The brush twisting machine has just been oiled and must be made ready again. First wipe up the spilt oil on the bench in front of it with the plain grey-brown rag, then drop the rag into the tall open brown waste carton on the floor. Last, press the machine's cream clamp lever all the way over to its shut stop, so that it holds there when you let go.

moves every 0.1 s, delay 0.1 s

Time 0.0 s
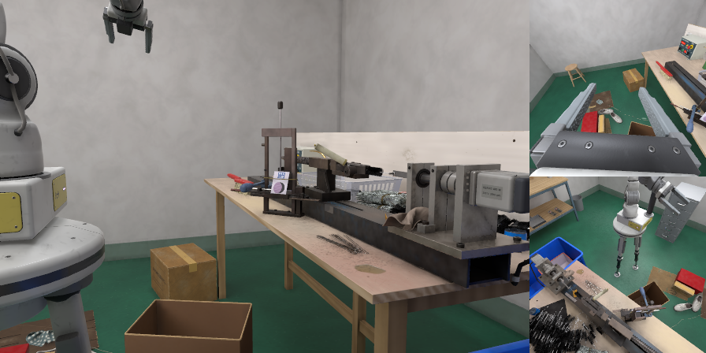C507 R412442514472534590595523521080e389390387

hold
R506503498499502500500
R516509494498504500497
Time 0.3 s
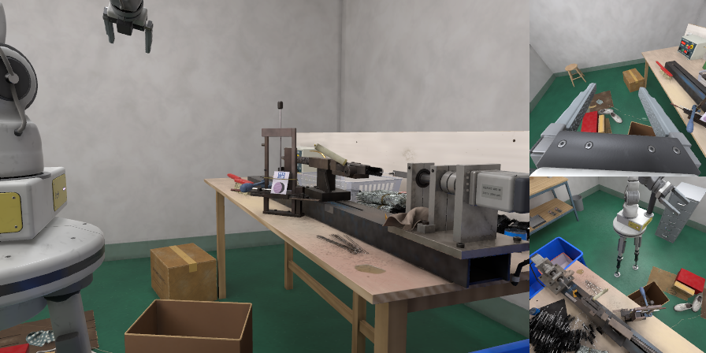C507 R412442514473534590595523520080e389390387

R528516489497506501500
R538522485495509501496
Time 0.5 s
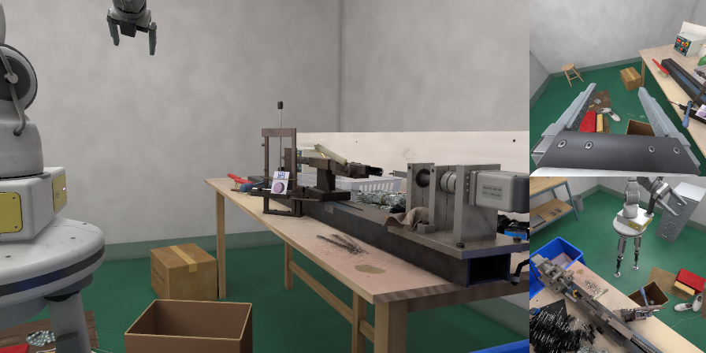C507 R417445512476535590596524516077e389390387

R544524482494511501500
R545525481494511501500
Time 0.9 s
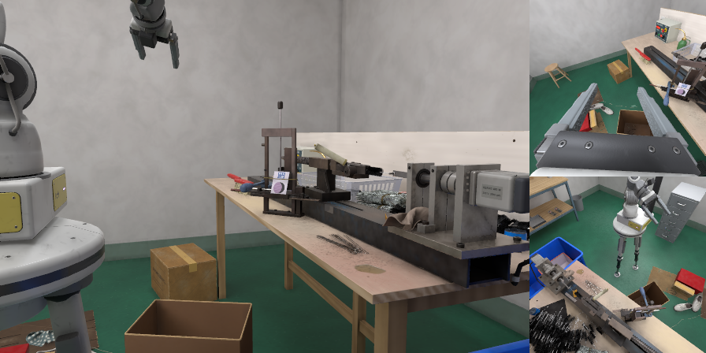C507 R436455504489542590596526499075e390390390

R546526481494512500500
R545525481494511501500
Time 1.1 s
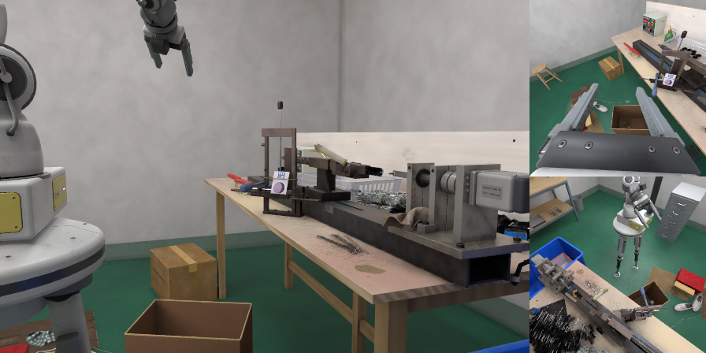C507 R448462499499547588596526487070e393389394

R545526481494511501500
R545526481494511501496
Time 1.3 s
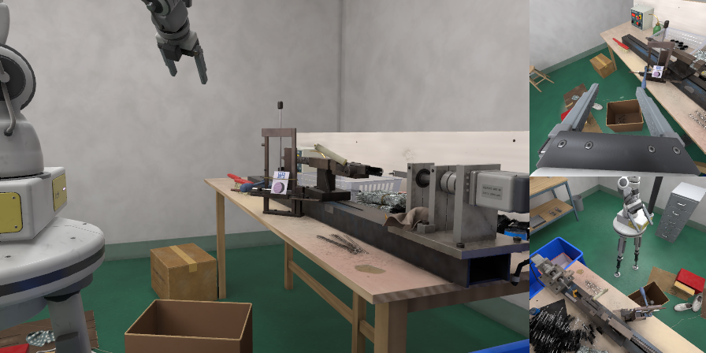C507 R456467495504550586594527480070e394389396

R545525481494511501500
R546525481494512500500
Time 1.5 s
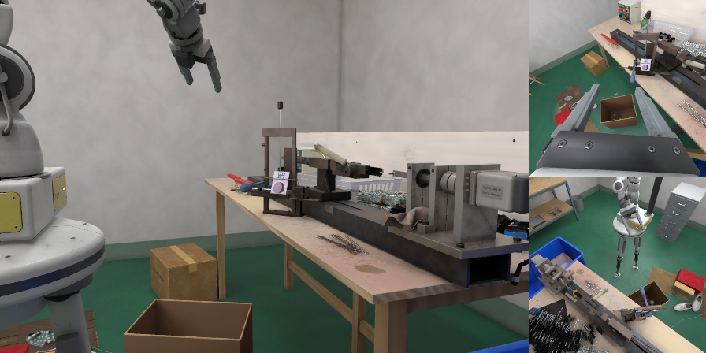C507 R466472491510554583592526471066e398389400

R545525481494512500500
R544525481494511501496
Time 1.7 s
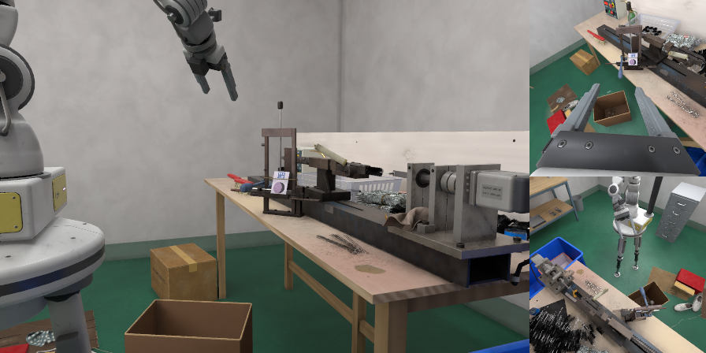C507 R476478487518558580589525462066e403390404

R545526480494511501500
R545525480495511500500
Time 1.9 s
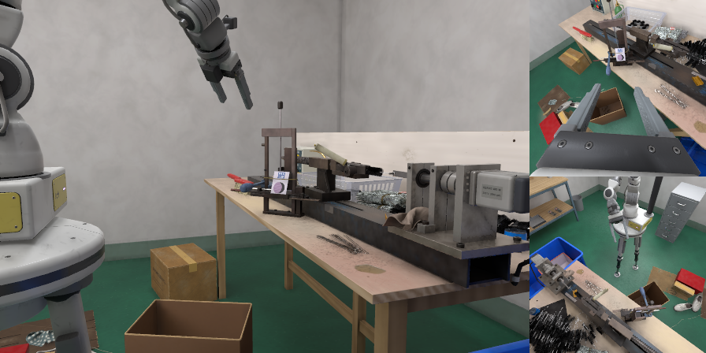C507 R488485482525562574584524452062e411391411

R545525480495512500500
R545526479494512501496
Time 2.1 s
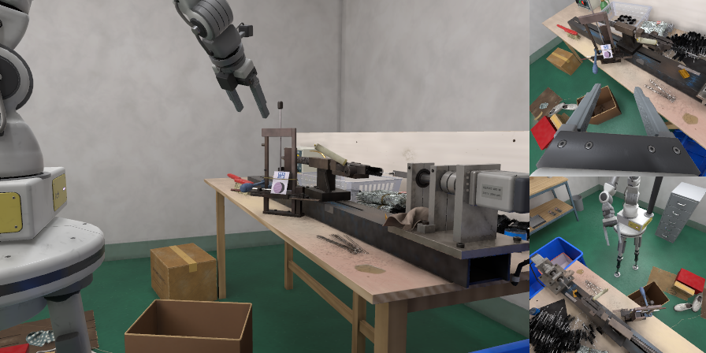C507 R498491477531565570580522444062e416393415

R545525480494511501500
R545525480494511500500e527514522
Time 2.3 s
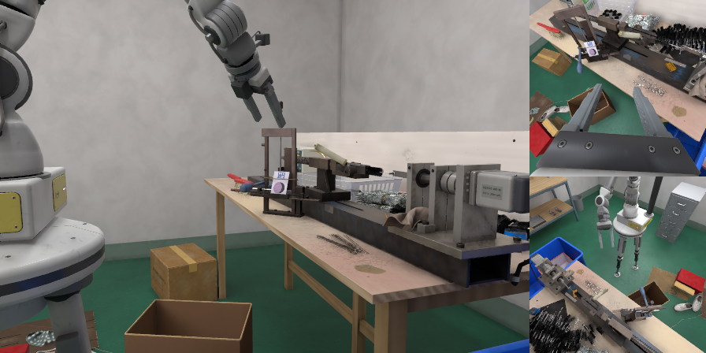C507 R505495474534568565576521438058e420394417

R545525479494512500500
R544525480494512501495
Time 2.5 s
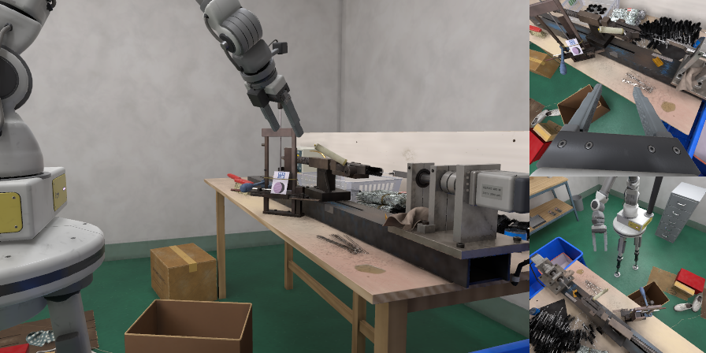C507 R515500469539571559570518431058e426397422

R543524480494511501500
R544525479494512500500
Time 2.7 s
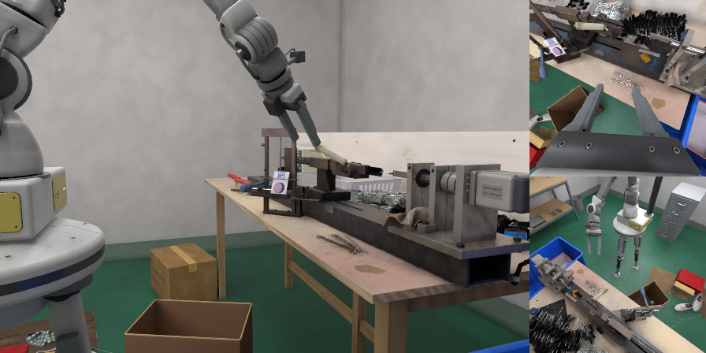C507 R525506465543574552564516425053e432401426

R544524479495512500500
R544524479495511500496
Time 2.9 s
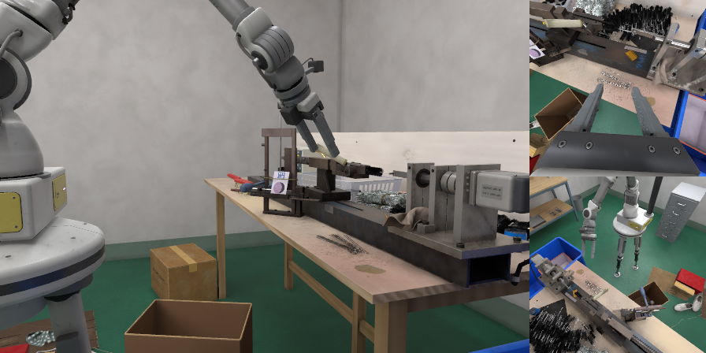C507 R534512460547576545557513419053e439406430

R544525479494511501500
R543524480494511501500
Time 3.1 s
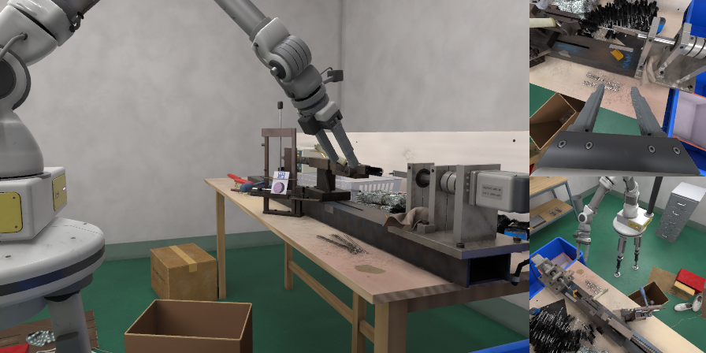C507 R547518454550579536548509413049e448415434

R543526481494512500500e526535519
R542529484494512500497e525540521
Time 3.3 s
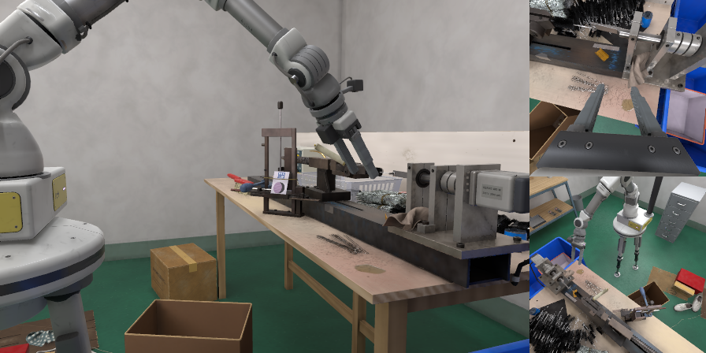C507 R554523451552580530543506410049e451418436

R535526490495510500500e520538518
R525520494497507500500e514530513
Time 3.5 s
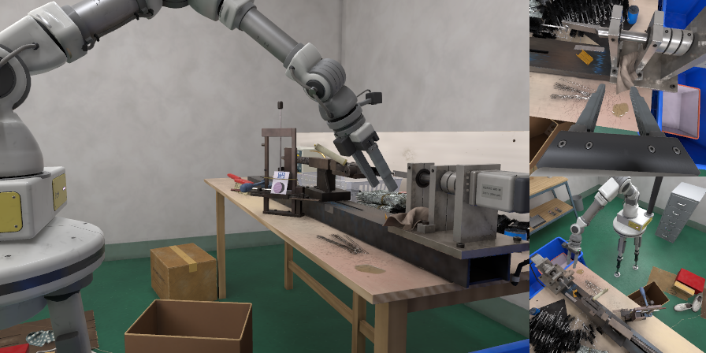C507 R564531447554582520533502406046e459431442

R513511498498504499500
R505505499
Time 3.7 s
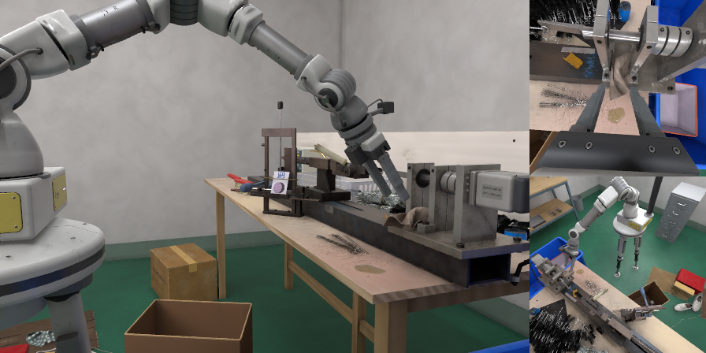C507 R568533446555582517530500405046e461436444

hold
hold
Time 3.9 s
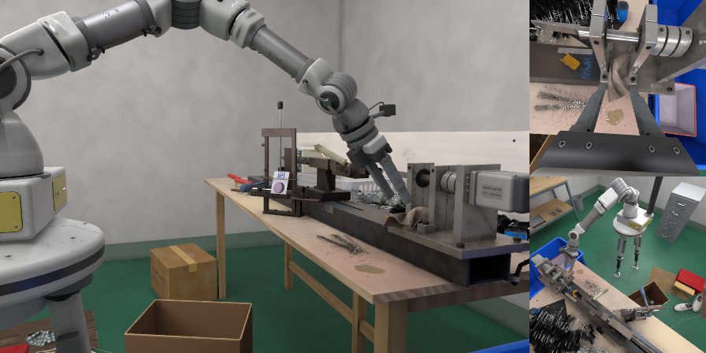C507 R568534446555582517530500405046e461436444

R500500501
R502503502
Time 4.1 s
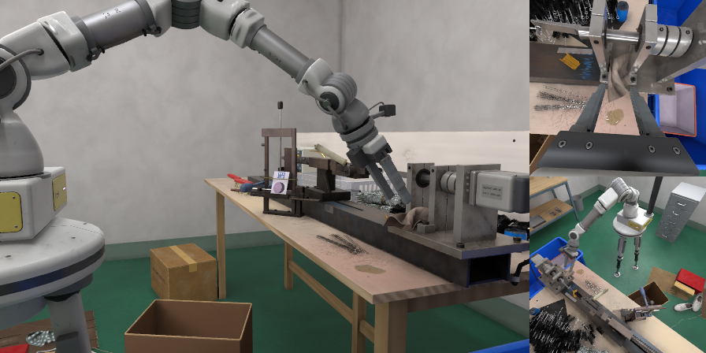C507 R568534446555582517530500405046e461436444

R505507502
R508511502500500501500
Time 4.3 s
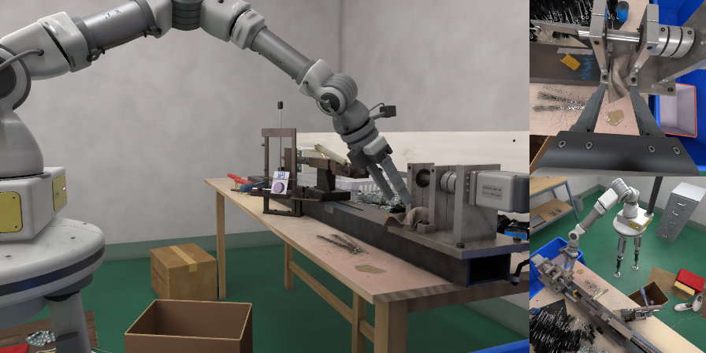C507 R569535447555582517530500405046e462436444

R510513503
R511515503
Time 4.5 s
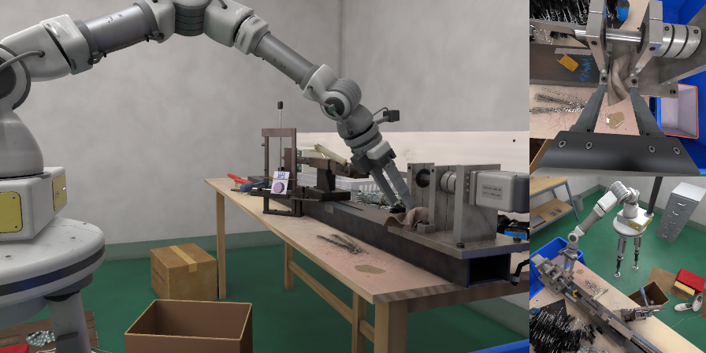C507 R571538447554582517530500405046e464441445

R511515503
R509512503
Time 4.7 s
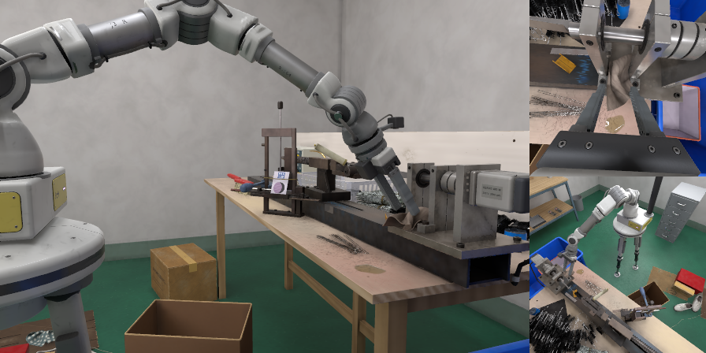C507 R573540448554582517530500405046e465443445

R506508503
hold
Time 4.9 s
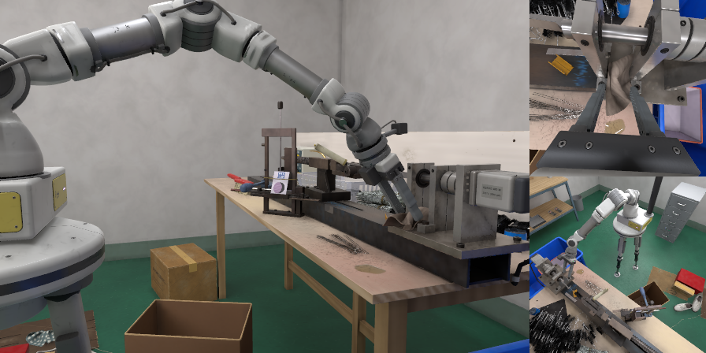C507 R575543448554582517530500405046e467446445

hold
R501501500500500500460
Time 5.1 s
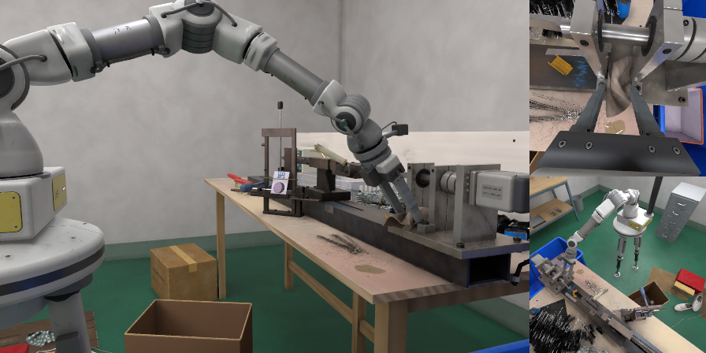C507 R575543449554582517530500405046e467447445

R501501500500500500460
R501501498500500500460
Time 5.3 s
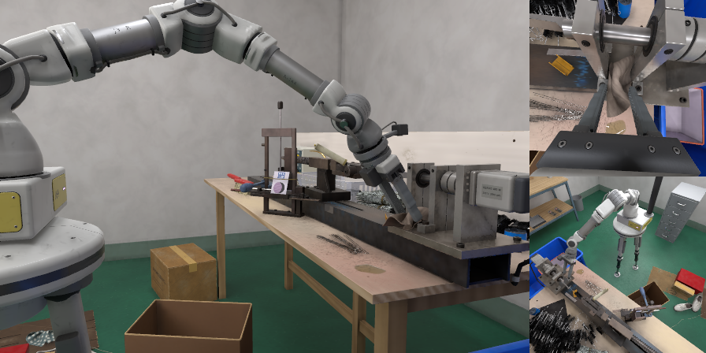C507 R575543449554582518530500405033e467447445

hold
hold
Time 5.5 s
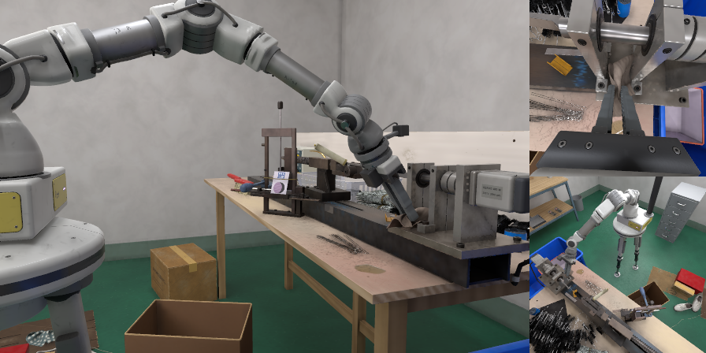C507 R575544448554582518530500405003e468448444

hold
hold
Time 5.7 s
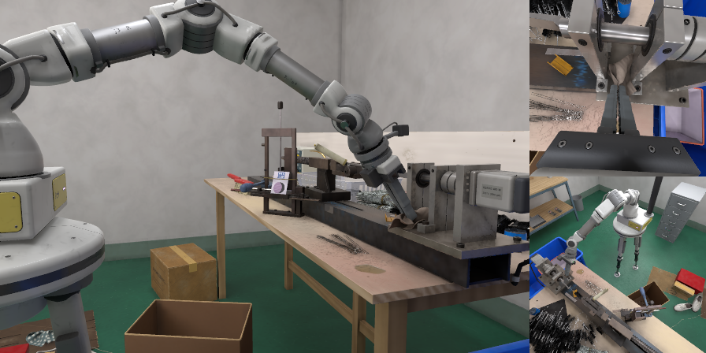C507 R575544449554582518530500405003e468448444

hold
R494496498
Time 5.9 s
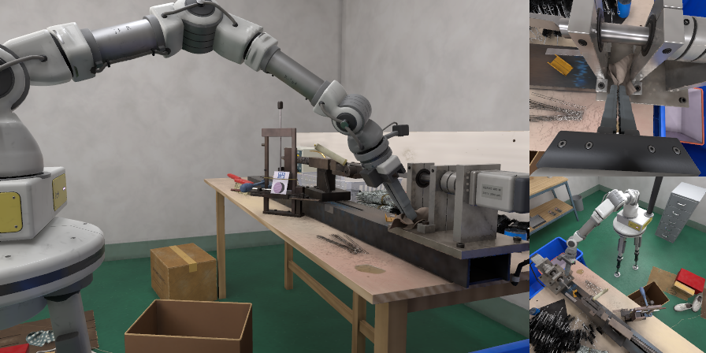C507 R575543449554582517530500405003e468447444

R486491495500501499500
R476488490
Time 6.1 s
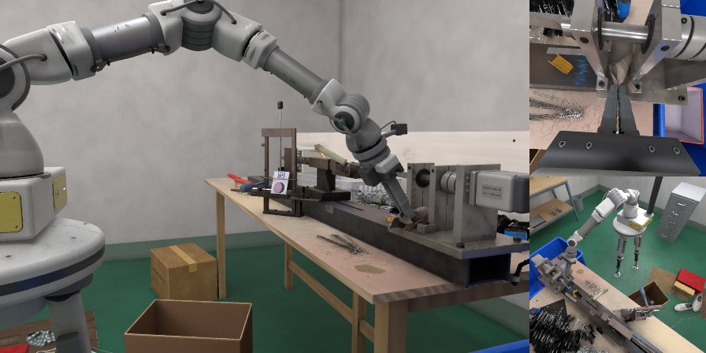C507 R572541447555582517530500404003e466443444

R469490484
R464497475e489467482
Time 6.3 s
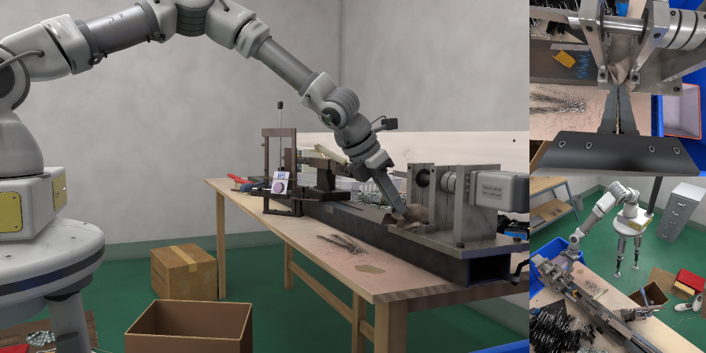C507 R568540445555581517529500404003e464440443

R464508470e493476481
R473522470e503494487
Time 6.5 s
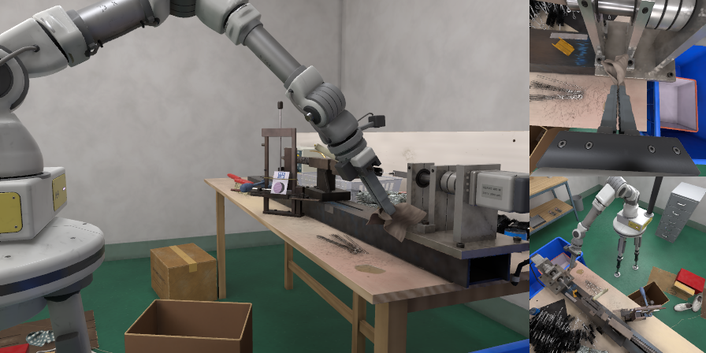C507 R557540438555582517529500404003e461430437

R486533473e512513496
R498539479
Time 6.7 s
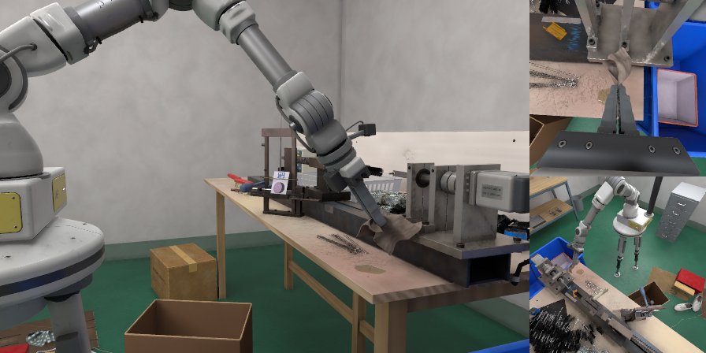C507 R554547432555582517529500404003e464432436

R505539485
R507533491
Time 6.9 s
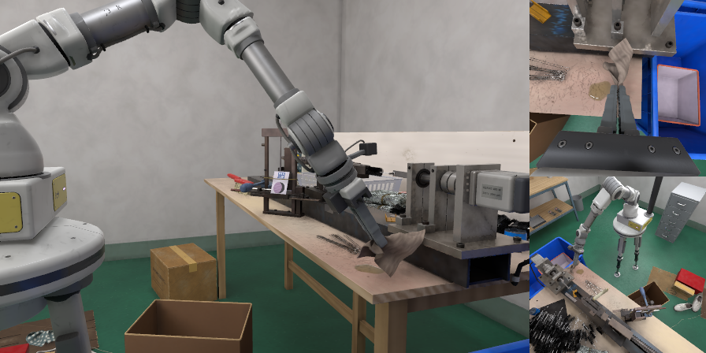C507 R554554429555582517529500404003e466435436

R505526496
R502518499
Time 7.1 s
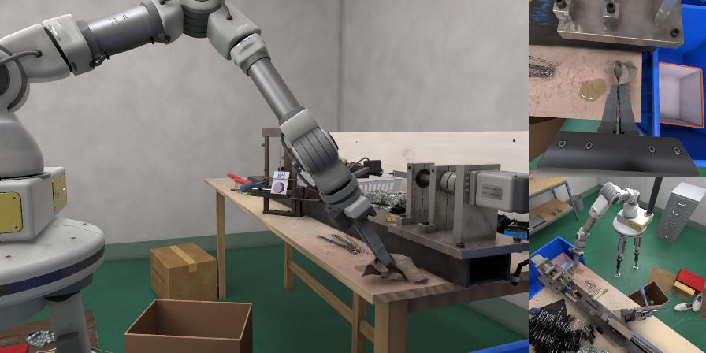C507 R556561427555582517529500404003e469442436

R501512499
R501505499
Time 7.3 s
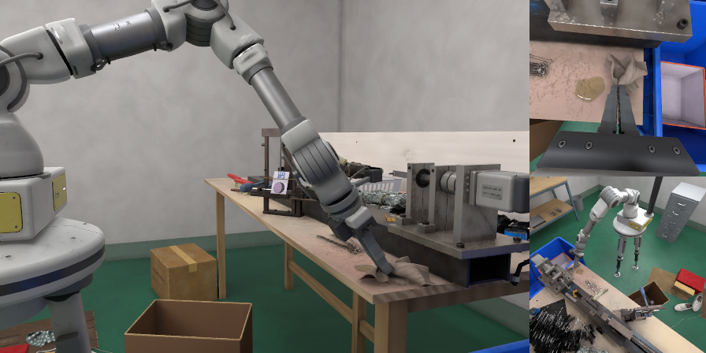C507 R556565427555582517529500404003e471447436

hold
hold
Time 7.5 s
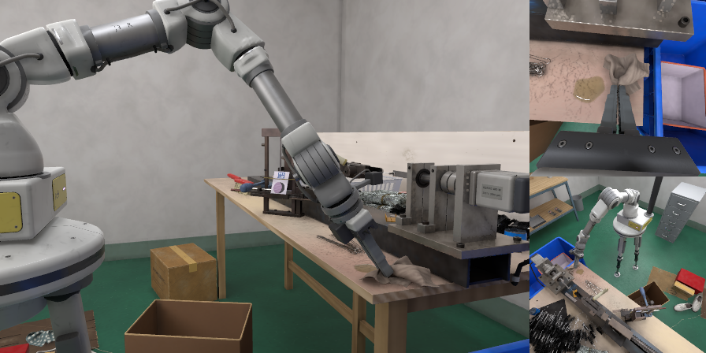C507 R556565427555582517529500404003e471447436

R500501500
R500502507
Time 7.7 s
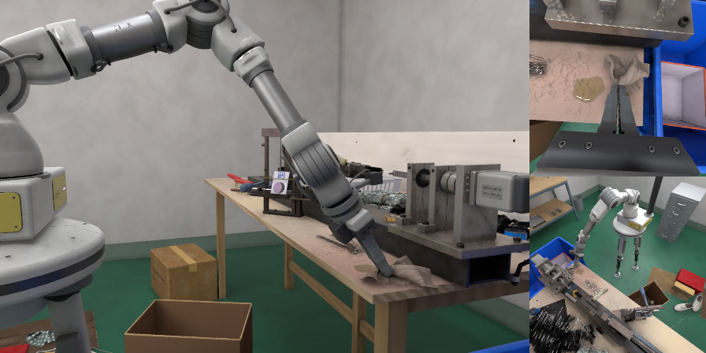C507 R556565427555582517529500404003e471447436

R499502516499499500500
R495501530
